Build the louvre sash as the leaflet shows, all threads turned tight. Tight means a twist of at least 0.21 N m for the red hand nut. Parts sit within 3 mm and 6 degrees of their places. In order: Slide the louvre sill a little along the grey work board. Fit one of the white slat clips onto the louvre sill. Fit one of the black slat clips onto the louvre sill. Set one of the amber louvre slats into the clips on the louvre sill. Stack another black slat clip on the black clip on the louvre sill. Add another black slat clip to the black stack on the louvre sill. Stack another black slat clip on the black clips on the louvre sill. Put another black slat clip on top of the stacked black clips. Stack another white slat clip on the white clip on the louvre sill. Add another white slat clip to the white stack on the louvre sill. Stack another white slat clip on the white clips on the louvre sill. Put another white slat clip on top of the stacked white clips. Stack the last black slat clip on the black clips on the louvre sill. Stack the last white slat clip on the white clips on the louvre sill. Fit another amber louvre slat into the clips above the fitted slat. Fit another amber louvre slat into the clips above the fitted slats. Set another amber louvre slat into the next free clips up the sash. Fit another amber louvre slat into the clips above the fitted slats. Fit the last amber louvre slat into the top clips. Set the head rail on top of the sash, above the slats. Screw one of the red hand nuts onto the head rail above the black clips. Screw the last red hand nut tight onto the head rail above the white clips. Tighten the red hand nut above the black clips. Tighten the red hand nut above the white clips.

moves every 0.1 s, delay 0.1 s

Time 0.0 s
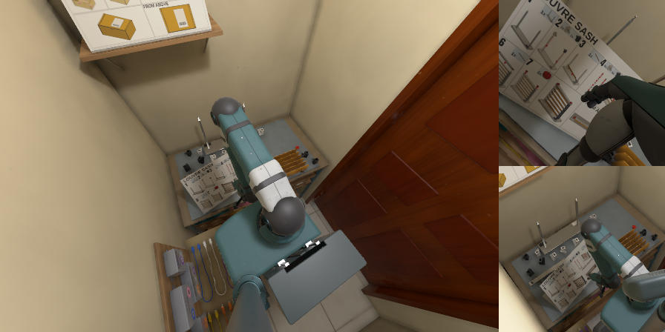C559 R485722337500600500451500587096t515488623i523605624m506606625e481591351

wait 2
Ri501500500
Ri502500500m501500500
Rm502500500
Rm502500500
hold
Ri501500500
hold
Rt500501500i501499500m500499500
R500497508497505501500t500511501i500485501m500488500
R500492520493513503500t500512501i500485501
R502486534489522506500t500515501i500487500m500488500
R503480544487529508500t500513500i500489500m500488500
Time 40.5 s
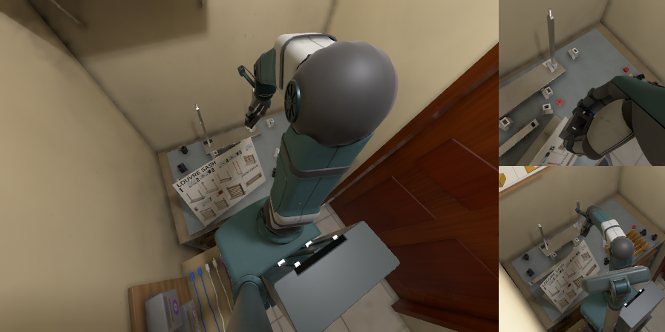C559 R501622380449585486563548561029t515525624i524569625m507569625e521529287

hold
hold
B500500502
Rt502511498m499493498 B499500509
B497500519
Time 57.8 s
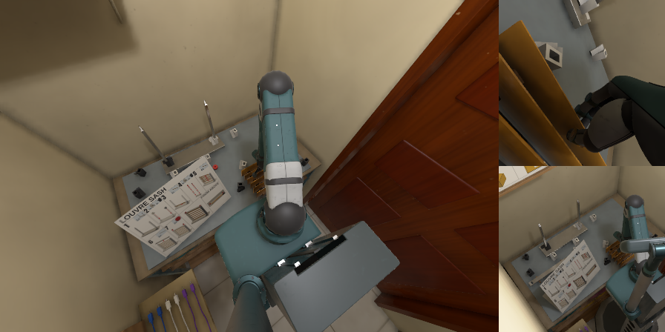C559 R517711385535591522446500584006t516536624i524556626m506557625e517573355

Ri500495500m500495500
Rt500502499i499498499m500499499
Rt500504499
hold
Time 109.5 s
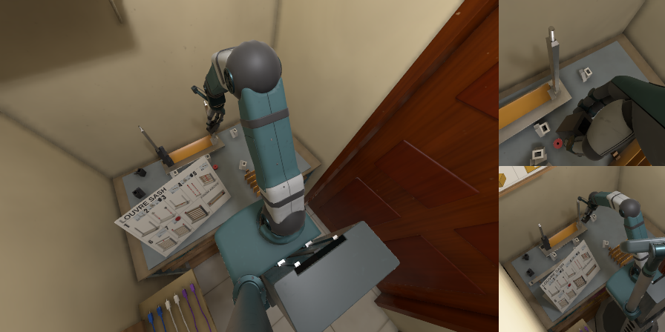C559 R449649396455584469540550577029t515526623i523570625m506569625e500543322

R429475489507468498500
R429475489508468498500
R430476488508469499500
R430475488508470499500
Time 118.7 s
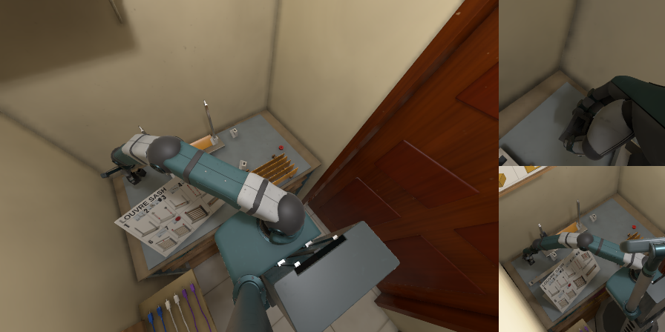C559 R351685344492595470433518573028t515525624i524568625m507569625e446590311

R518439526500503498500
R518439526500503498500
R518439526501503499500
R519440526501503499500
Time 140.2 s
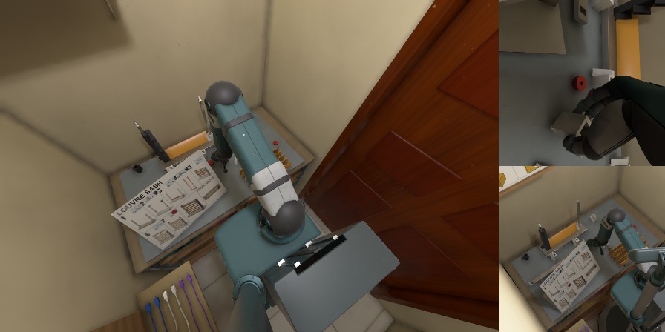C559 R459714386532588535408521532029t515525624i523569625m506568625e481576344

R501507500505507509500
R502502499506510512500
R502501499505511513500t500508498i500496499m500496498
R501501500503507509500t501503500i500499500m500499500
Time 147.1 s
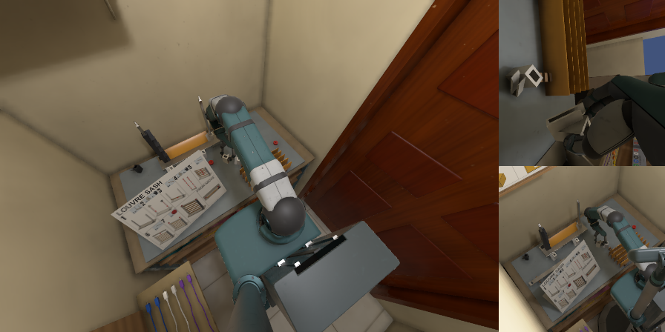C559 R467691377475584452589501455028t515525624i524568625m507568625e485588352

R517444469499500499500
R517444470499501499500
R517446470
R516449472
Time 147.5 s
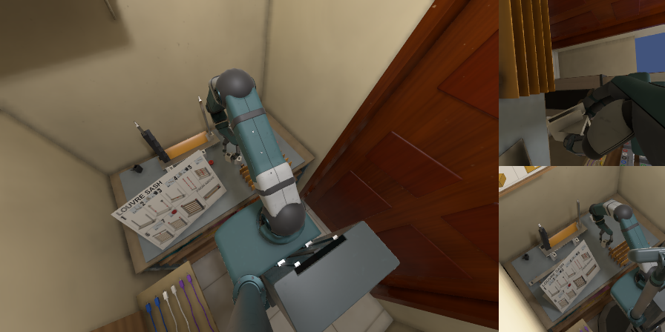C559 R475668365475584453589501454028t515525624i524568625m507568625e491563340

R513459478
R509471484
R505485492
R501494498
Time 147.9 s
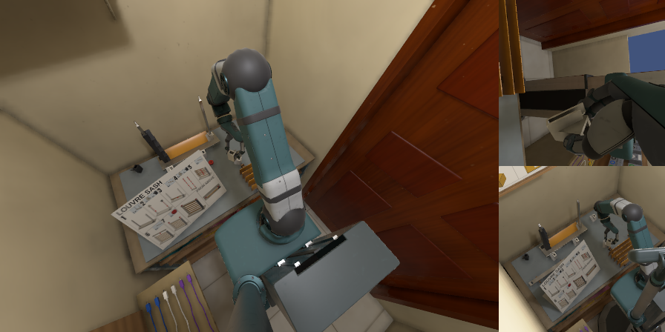C559 R481650355474584453589501454028t515525624i524568625m507568625e498548328

R500499500
hold
B499500501
R500500500500500500500 B494500508
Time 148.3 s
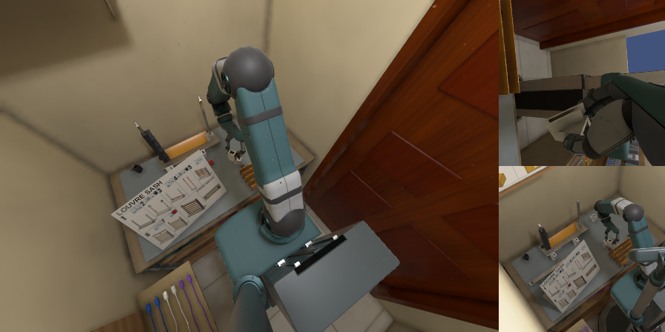C559 R481650354475584452589500454028t515525624i524568625m507568625e498548328

B485500521
B473499537
B463498550
R500499498 B454498561
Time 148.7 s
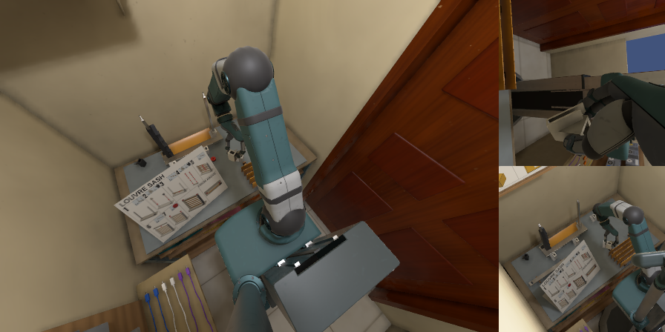C559 R481650354475584452589500454028t515525624i524568625m507568625e498548327

B449497568
B445496574
R500499499 B444496576
B446496571
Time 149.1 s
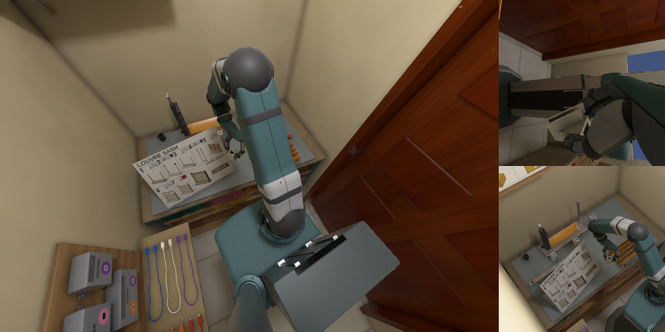C559 R481650354475584452589500454028t515525624i524568625m507568625e498548328

R501500500 B451497566
B458498557
B467498545
B477499532
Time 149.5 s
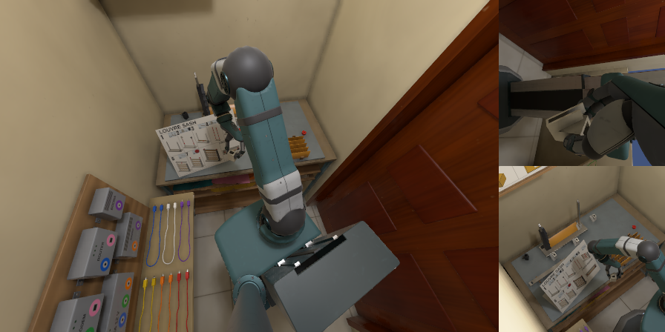C559 R480650354475584452589500454028t515525624i524568625m507568625e498548328

R501500502 B488499516
B501500508
B516500516
R499501502 B531500533
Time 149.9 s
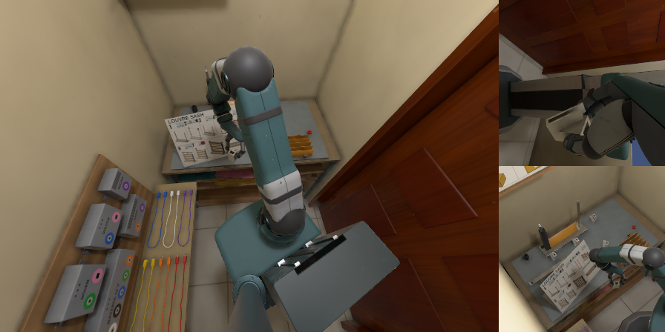C559 R480650354475584452589500454028t515525624i524568625m507568625e497548328

B543502550
Rt502513497i499494499m499494499 B553503563
R498500500 B560504569
B564504571
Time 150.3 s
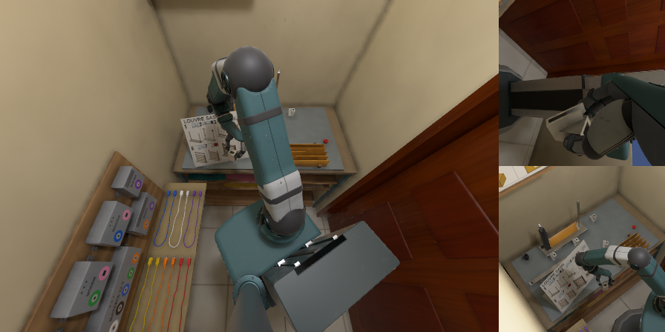C559 R481650354475584452589500454028t515525624i524568625m507568625e498548328

B565504571
B561504567
B554503560
B544503549
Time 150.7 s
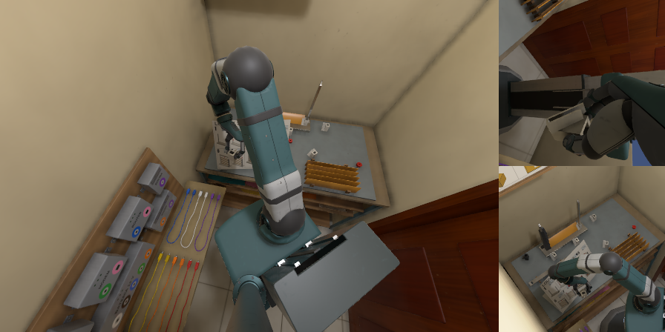C559 R481650354475584452589500454028t516525624i524568625m506568625e498548327

B532502535
B518501519
R502499499 B506501501
R503499499 B502501488
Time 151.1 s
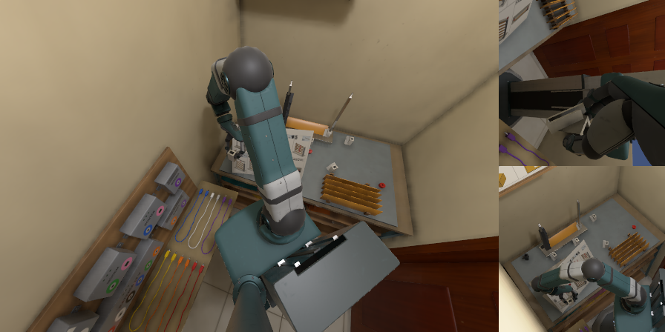C559 R481650354475584452589500454028t516525624i524568625m506568625e498548327

B503501476
B506501465
R500501502 B509500454
B511500444
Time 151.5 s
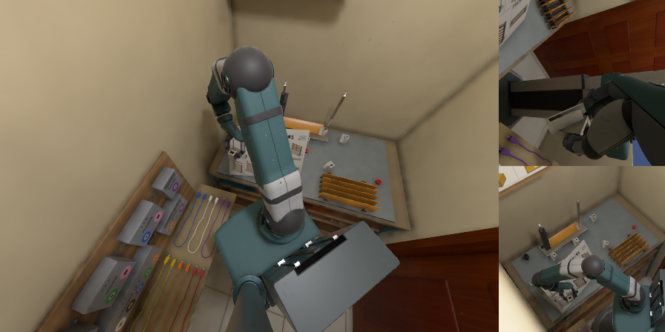C559 R481650354475584452589500454028t516525624i524568625m506568625e498548328

Rt500513497m500495498 B513500436
R501500501 B514500428
B515500422
B515499417
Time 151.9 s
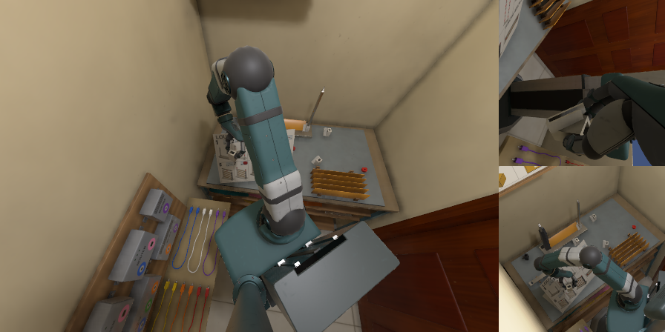C559 R481650354475584452589500454028t516525624i524568625m506568625e498548328

B516499415
B516499415
B516499417
B515499419
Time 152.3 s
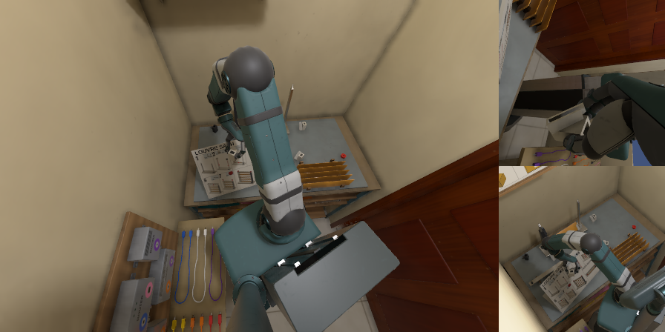C559 R481650354474584452588500453028t515525624i524568625m506568625e500548329

B514499425
B513500432
B512500442
B510500451
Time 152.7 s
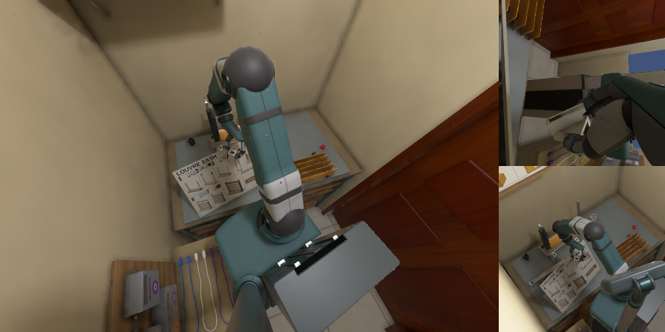C559 R481650354474584452588500453028t515525624i524568625m506568625e498548328

B507500461
B505500474
R500499499 B503500487
R498499499
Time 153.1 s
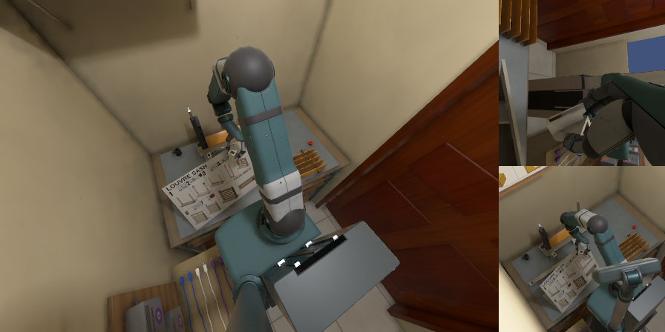C559 R481650354474584452588500453028t515525624i524568625m506568625e498548328

hold
hold
R501500500
hold
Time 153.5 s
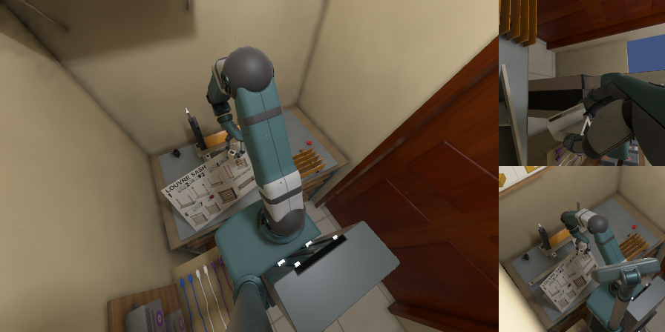C559 R481650354475584452589500454028t515525624i524568625m506568625e498548328

hold
R500499501
R501497505501499504500
R503494511502497508500
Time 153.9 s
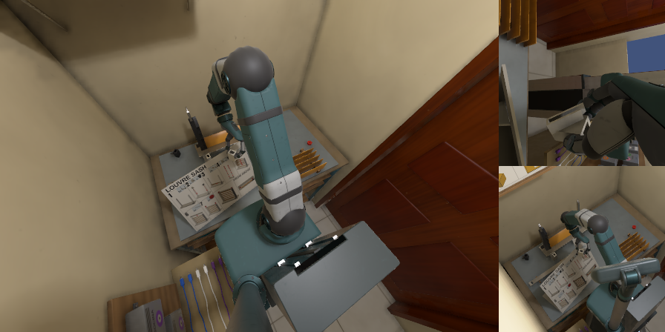C559 R481650355474584452589501454028t515525624i524568625m506568625e498548328

R506491520504493515500
R507489528506489521500
R508488537510484525500
R509486543512480526500
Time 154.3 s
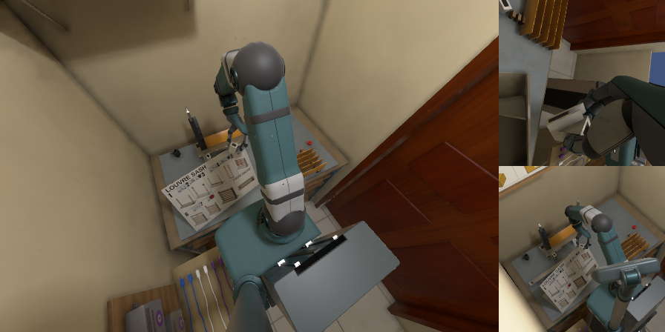C559 R483646364460579453590525465028t515525624i524568625m506568625e503545327

R509486545514476525500
R508486545516473523500
R507486545518472520500
R506487545519471516500
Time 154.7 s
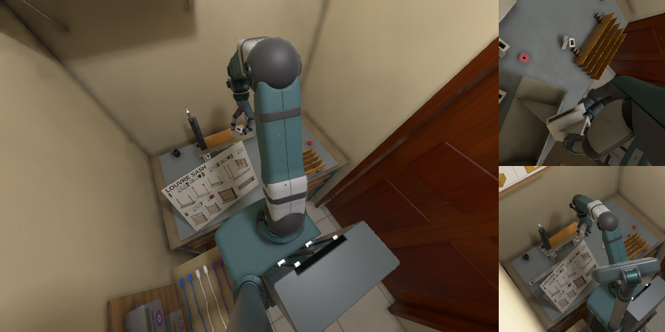C559 R486640383451573452581558505028t515525624i524568625m506568625e509543326

R505487544519469513500
R504487544519468510500
R504487543520468507500
R504488542520468504500
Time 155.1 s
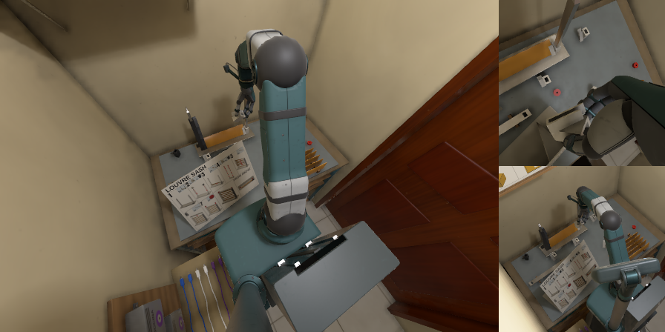C559 R488635401459577452557563552028t515525624i524568625m506568625e512543327

R503487541520467502500
R503487541520467499500
R503488540521468497500
R503488539521468495500
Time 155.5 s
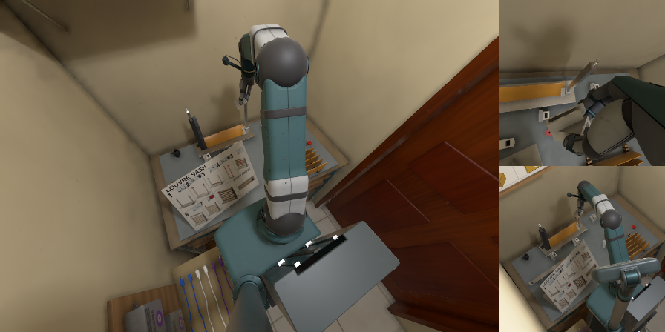C559 R491630418479589460522544587028t515525624i524568625m506568625e513545329

R502488538521469492500
R501488539521469490500
R501489538521470488500
R501489537520472487500
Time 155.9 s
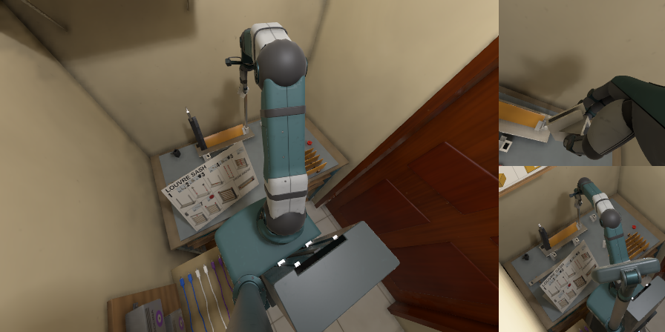C559 R493625435503599484483517597028t515525624i524568625m506568625e514546331

R501491532518476487500
R501494526516480488500
R501502517511487492500
R501509509506494496500
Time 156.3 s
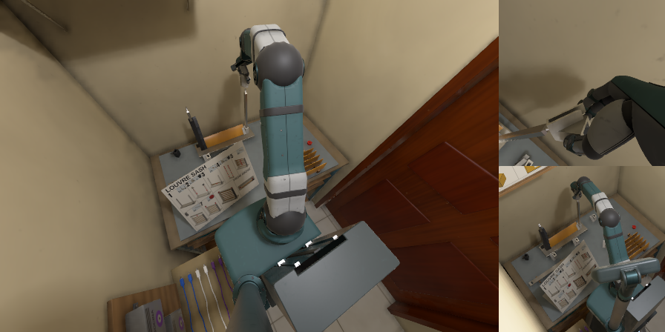C559 R494622449522597512454499589028t515525624i524568625m506568625e513548334

R500509503502498498500
hold
R500500499500500500500
hold
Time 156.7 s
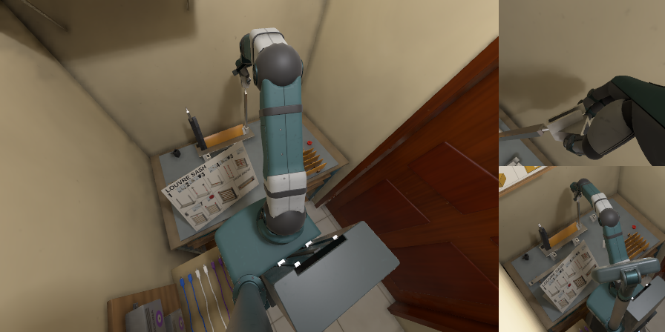C559 R494624450524596515451498587028t515525624i524568625m506568625e513549335

R500501500
R500505499499500500500
R500510499
R499512499499500500500
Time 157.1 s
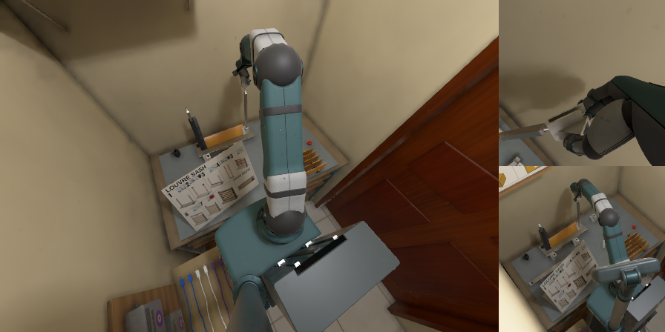C559 R494626450524596515451499587028t515525624i524568625m506568625e513549335

R499513499
R498513499
R497513498
R496514498500499500500
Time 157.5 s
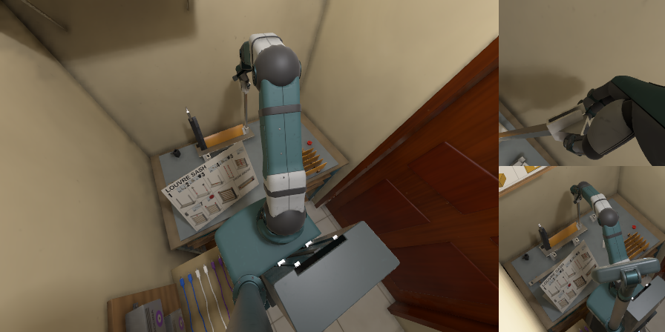C559 R494631449523596514451499587028t515525624i524568625m506568625e513551336

R496516498
R497521498500499499500
R497525499500498499500
R498529499501495497500
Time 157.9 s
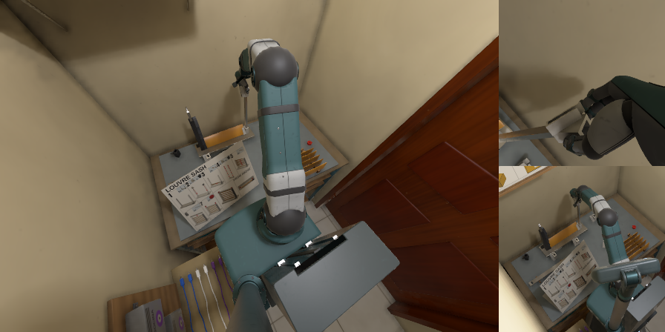C559 R493638449524596515450499587028t516525624i524568625m506567625e512552338

R498530499503493495500
R499533499503493495500t499513497i499492498m501496499
R499537499502495496500
R499544499501497498500
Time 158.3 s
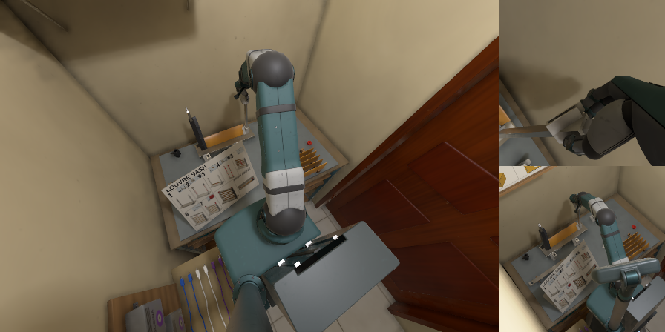C559 R493650449528594520443500582028t516525624i524568625m507567625e511555341

R499549499
R499552500
R499553500
R499553499
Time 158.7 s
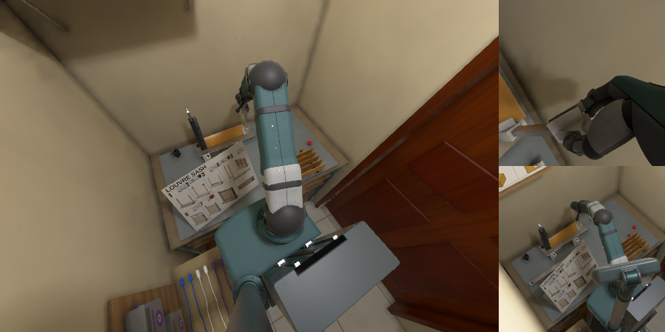C559 R493669449529593521442500581028t516525624i524568625m507567625e510563347

R499552499
R499548499
R499543499
R499532500
